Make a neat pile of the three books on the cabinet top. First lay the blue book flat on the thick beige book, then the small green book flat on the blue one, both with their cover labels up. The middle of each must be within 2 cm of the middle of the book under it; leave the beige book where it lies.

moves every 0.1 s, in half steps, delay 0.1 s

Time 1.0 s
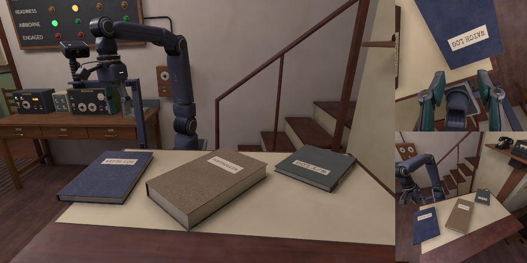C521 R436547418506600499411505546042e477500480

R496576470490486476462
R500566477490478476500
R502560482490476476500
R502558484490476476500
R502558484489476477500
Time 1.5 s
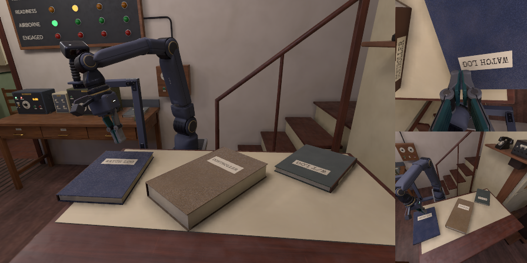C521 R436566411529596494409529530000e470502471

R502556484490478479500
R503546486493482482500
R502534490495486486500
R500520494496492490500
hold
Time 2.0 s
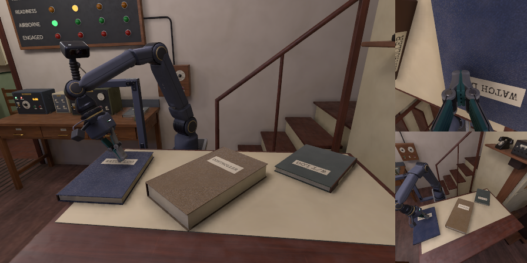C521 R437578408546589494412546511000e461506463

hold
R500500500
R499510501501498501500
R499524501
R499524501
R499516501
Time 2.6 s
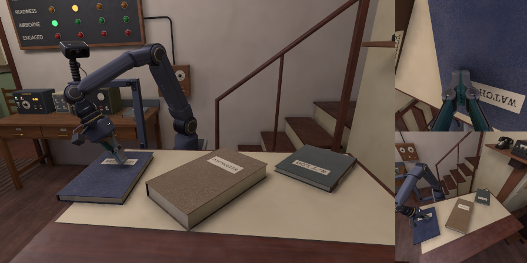C521 R436581408547588495412547510000e459507462

R499514501
R500514500
R492516494
R476514487501500501500
R462514478
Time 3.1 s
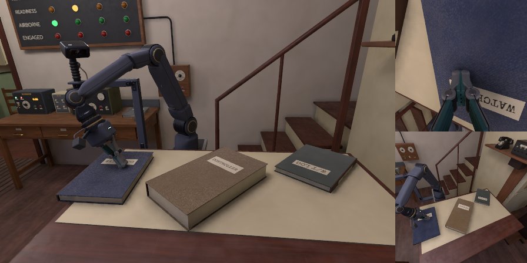C521 R436583408547588495413548510000e458508461

R466512480
R471512484
R483512491
hold
hold
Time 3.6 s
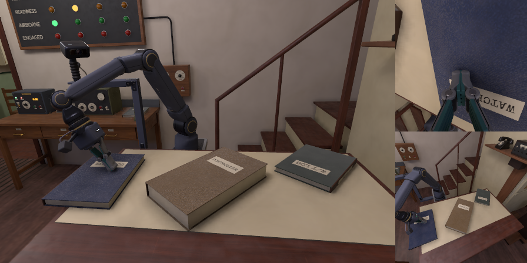C521 R429583404547588495413548510000e453511456

R494492497
R493476498500502503540
R487468498499500499540
R473470495499500496540
R460468494500500494540
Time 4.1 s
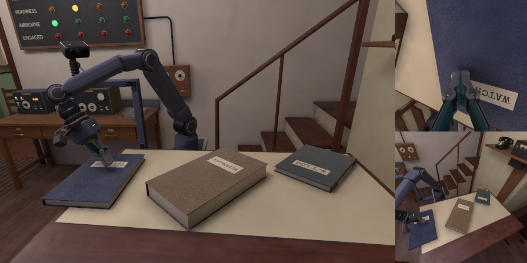C521 R427579403548588495413548510000e453511457

R455466494500500492540
R449468494499500490540
R449478494499500490540
R455502494499500493540
R463524494500500494540
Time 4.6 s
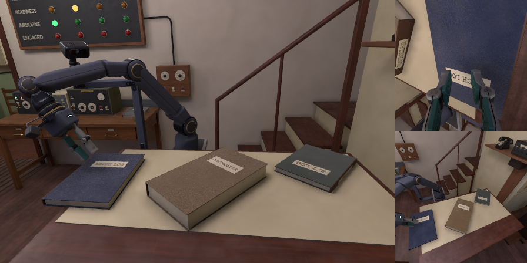C521 R414571402554584494417554510033e442518452

R475528497499500496540
R484522498499500496540
R493512498499502499540
hold
hold
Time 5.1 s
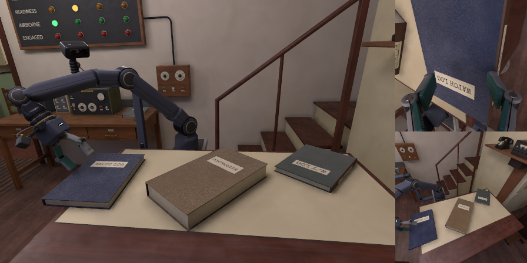C521 R409577401557582493419557510078e436525450

hold
hold
R500518500500500497500
R500538500499500493500
R504556499499500487500
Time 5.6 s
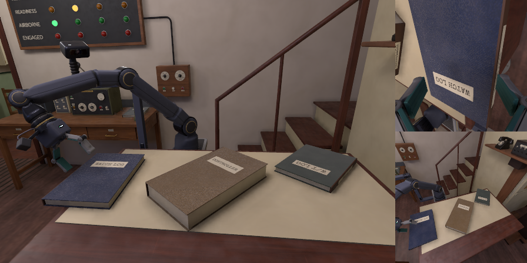C521 R409579401558581493419558510096e436525450

R511562497497500480500
R523548497498500475500
R528524498496500470500
R527512496496500473500
R523504497499500479500
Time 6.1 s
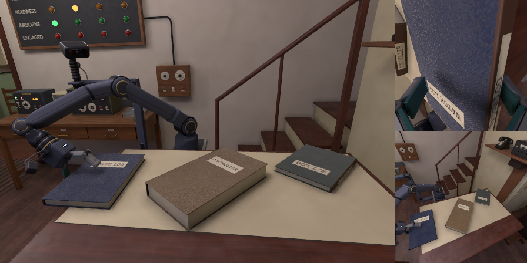C521 R414591400574566491434575508096e430531448

R514482500499500487500
R508458500499500496460
R507452499500500500460
R511456497500500500460
R517458497
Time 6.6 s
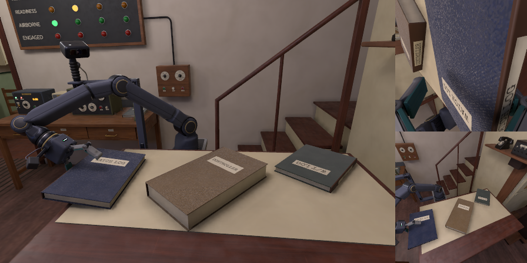C521 R417583400579560490440580507096e429531449

R520458497
R521458496500500500460
R523460497501500501460
R528460498501498501460
R528462498500500500460
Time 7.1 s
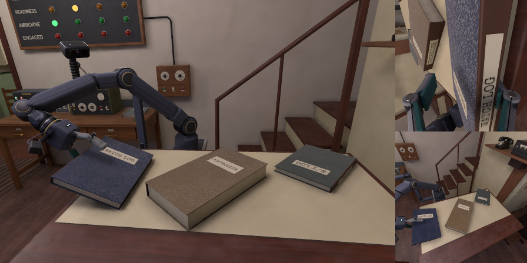C521 R423572399579561491440580508067e434525451

R517476497500500500468
hold
hold
R500500500500500500464
hold
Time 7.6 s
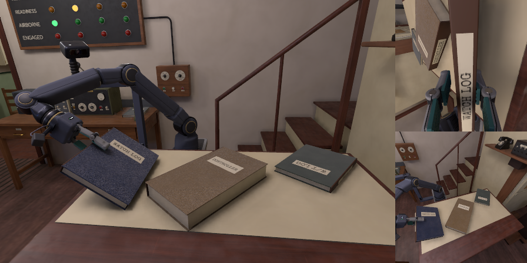C521 R426568399579560491440580508030e437522452

hold
hold
hold
hold
hold
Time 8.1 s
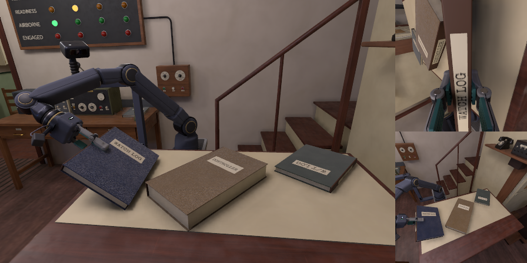C521 R426568399579560491440580508022e437522452

hold
R506478500
R511454500499504499500
R525428500497508497500
R540418503497512494500
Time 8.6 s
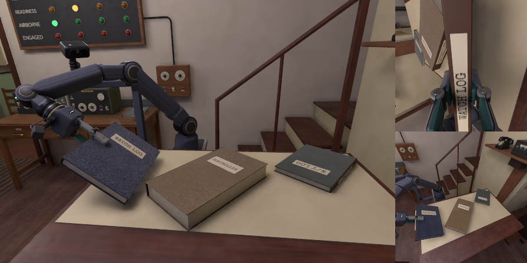C521 R428562399578561489440579509021e439520453

R568438504497520491500
R592470506497528489500
R605486504497530489500
R605492504499530490500
R603498506497530491500
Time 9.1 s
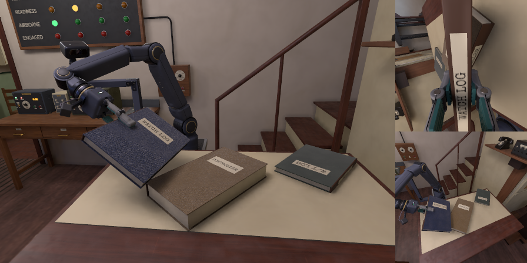C521 R450551399577556468448583521021e457506466

R603504506496530490500
R605508504496530490500
R600514506496530490500
R593516507494526491500
R583514505496524493500
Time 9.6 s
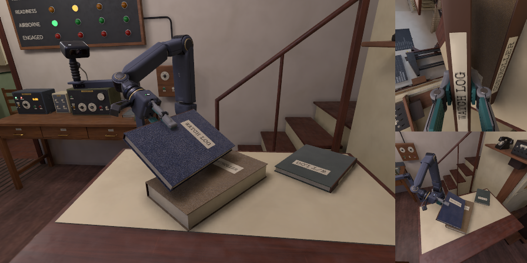C521 R479554401566549443462587531021e483500486

R562510504497518494500
R540506503497510494500
R518502502499504496500
hold
hold
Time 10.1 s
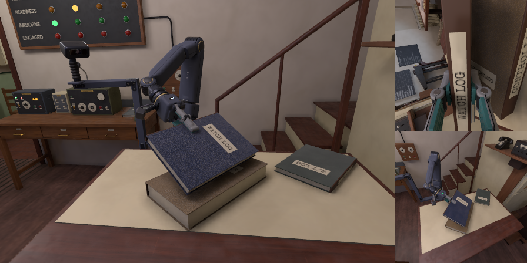C521 R491557401559547435469588535021e494502497

R497496500496500499500
hold
R500496500
R500496500497500497500
hold
R499506501
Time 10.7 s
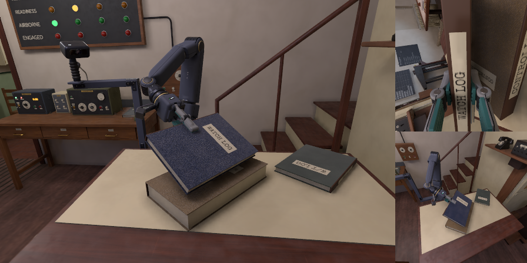C521 R491557401559546434469589534021e494502497

R499520501
R497530503500500500540
R496530507
R494530508
R496536507501500501500
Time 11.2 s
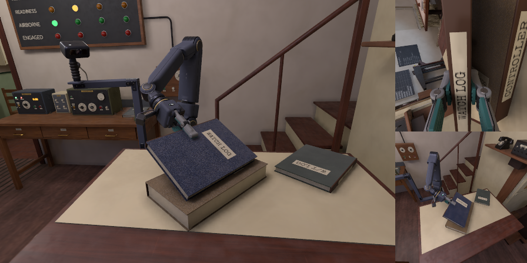C521 R490562402559546434469589534022e492501495

R500542503507500504500
R501538499
R501538499504498504500
R499536501
R497532503
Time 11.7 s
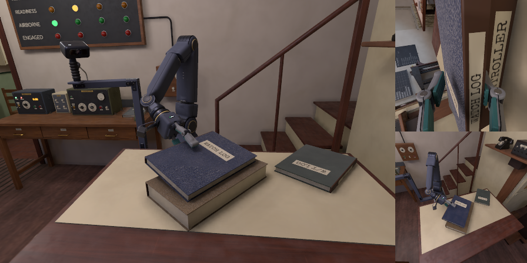C521 R490573402559547435468588535053e487500490

R497526503
R491520508501502501500
R480512522
R468500533
R463482539
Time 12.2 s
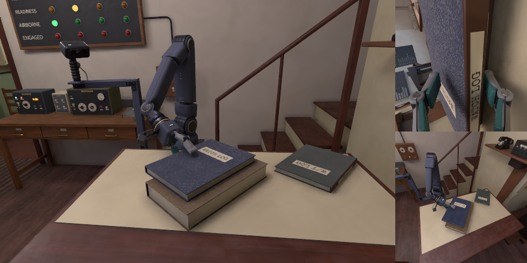C521 R487579405559548435468588536062e484500487

R471468531
R486458514
R497464503
R500484500
hold
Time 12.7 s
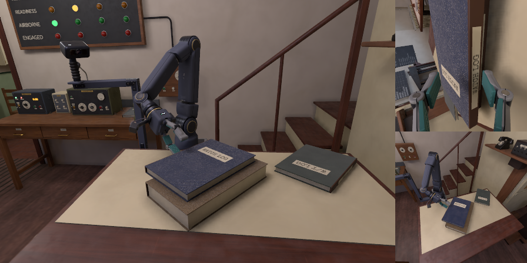C521 R481571411558549435468587536062e490501493

R500500500
hold
R507500502
R517500503
R524498496
R526498486
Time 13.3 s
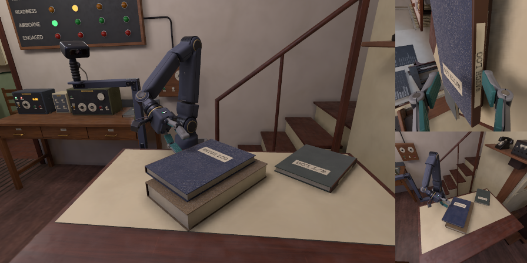C521 R483571411559549435468587536061e491501495

R524500479
R523500475
R522500473
R517500475
R512500483
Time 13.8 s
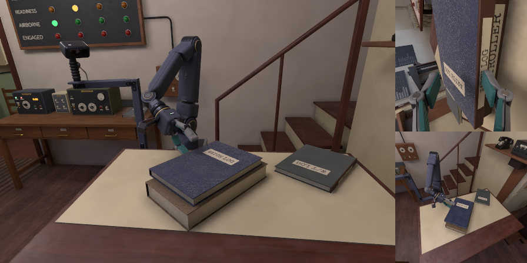C521 R490571406558549435467587536062e491501494

hold
R501500499
hold
hold
R496478504499498501500
R493456510500496506460
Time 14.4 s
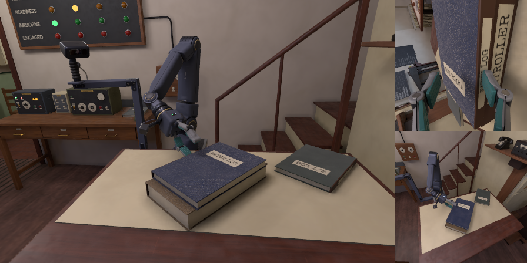C521 R491570404559549435467587536061e490501494

R507450513503490511460e536510529
R525458515505484520460
R542478512507480524500
R555498508508478526500
R561506505510478527460
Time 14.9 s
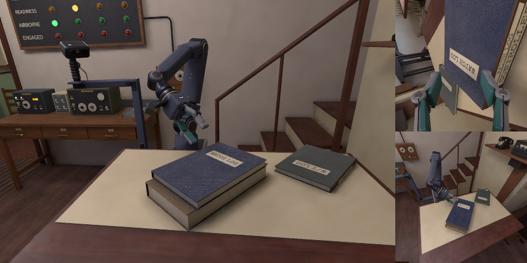C521 R497560407557561445449579534054e498503501

R562506507508478528460
R559506506507476527460
R559506506508476526467
R559506506510478527500
R561506505510478527500
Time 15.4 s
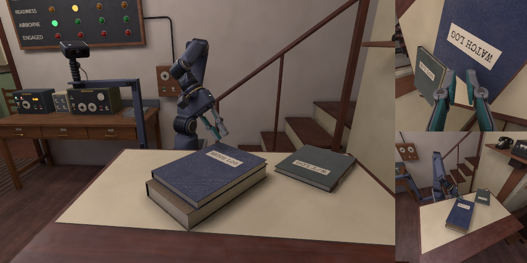C521 R514562409549579463424559526011e499504502

R561506505508478526500e500496480
R559506506508478526500
R559508506508478528500
R559510506508478526500
R552508505507480521500
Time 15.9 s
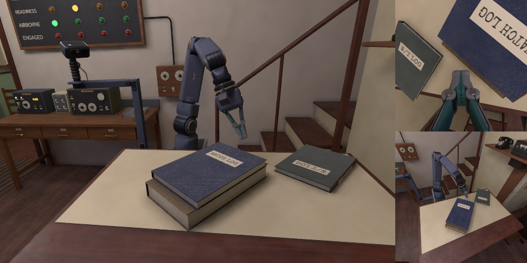C521 R531564410531593479407534512000e498502496

R544508505505482517500
R540510506504484516500
R544506505500484514500
R548502501498482513500
R554512504501482516500
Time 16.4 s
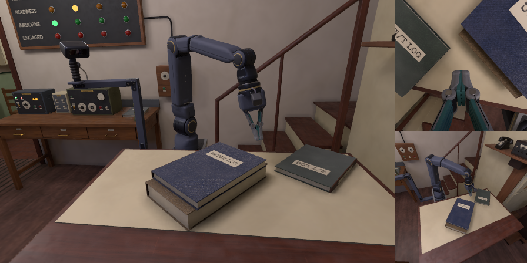C521 R543566412519597487402519497000e481501475

R558514505503480517500
R569516508501474518500
R576520510500470520500
R579522510498468521500
R580524511497468520500
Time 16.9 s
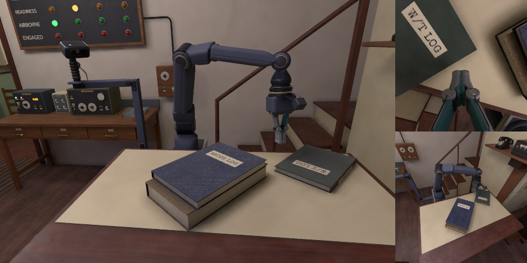C521 R561571413503599490403501474000e488509449

R583526511497468517500
R583524511498468516500
R582524512497468517500e599560482
R580524511497470517500
R578522508498470516500
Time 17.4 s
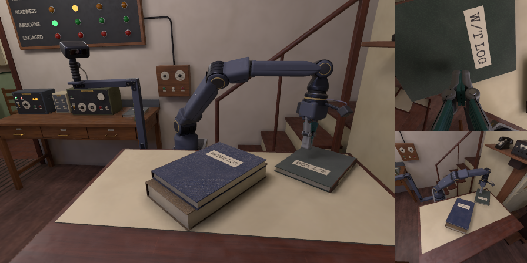C521 R583577416489599487417484447000e514524439

R564518508498474513500
R545514506497482508500
R525508503499490504500
R510502502499496501500
hold
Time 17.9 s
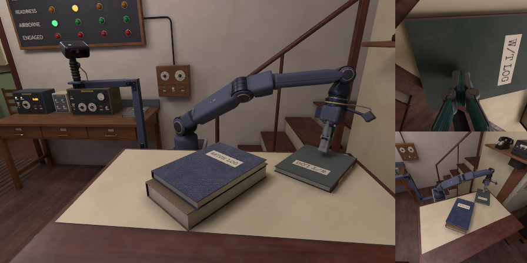C521 R596581418482597484429476434000e534537443

hold
hold
R501512499
R501526496
R501528496
R500522497
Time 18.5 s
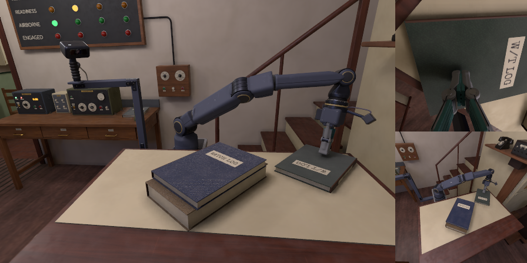C521 R596584417482597483429476434000e534538443

R500520500
R500522500
R504520507501498501500
R510518519501496501500
R518518536501492501500
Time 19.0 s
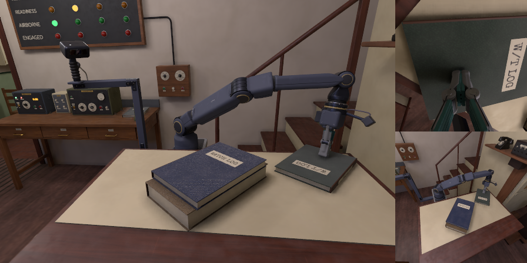C521 R596585417483597483429476434000e534538442

R522516546500490500500
R522516548501490499500
R519516540503492500500
R514516528503494500500
hold
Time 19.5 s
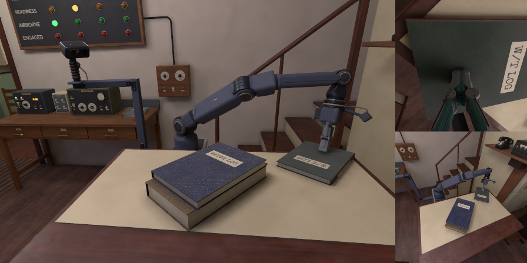C521 R601585426483597481434475429000e537537446

hold
R504498510
R504480510501498499540
R498472507490498498540
R498478513482496498540
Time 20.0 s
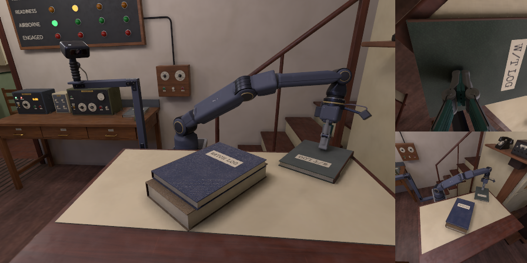C521 R602583428484597482435476428000e537537448

R498482518475494497540
R494478520472494497540
R495478521472494497540
R495480521472494497540e488478517
R495484521470496498540e493488510
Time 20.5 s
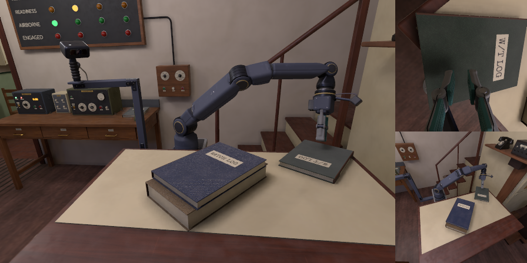C521 R601577433488590459438461432024e533528454

R497490520472496497540e496492507
R498502516479496498540e497496503
R498512510487496498540e501502499
R499510504494498500536
R499504501
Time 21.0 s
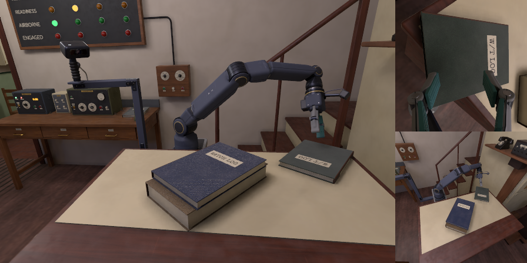C521 R600576437492579440440448440068e532526455

hold
R500500500500500500500
R500504500
R501524501497498503500
R499546501493498507500e517522489
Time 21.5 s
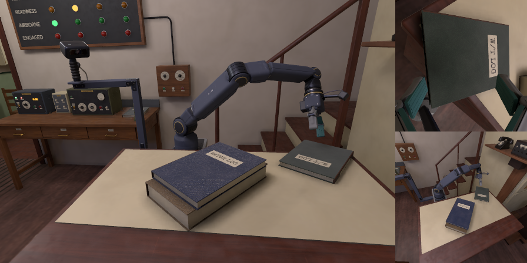C521 R600577438492579439440447440095e532526455

R490562493486498514500e524534482
R482566484481496518500e524534488
R476550478480498520500
R478526477483500517500
R485490484490500510500
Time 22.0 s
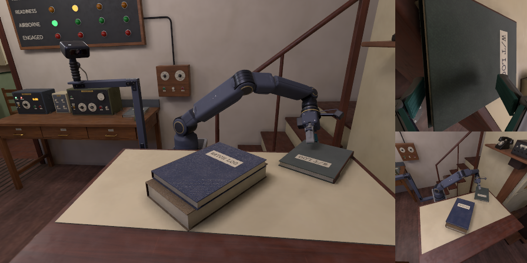C521 R596591435484568429449432447095e537533452

R493462493497500503460
R496454496500500500460
R493458493500500500460
R490460490
R490460490500500500460
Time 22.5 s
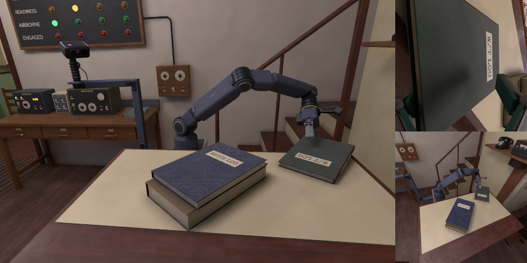C521 R594584432481564425452428450092e535530454

R489460489500502500460e482486495
R487462487500502500460
R486462486500500500460
R485460484500500500468
R482462481
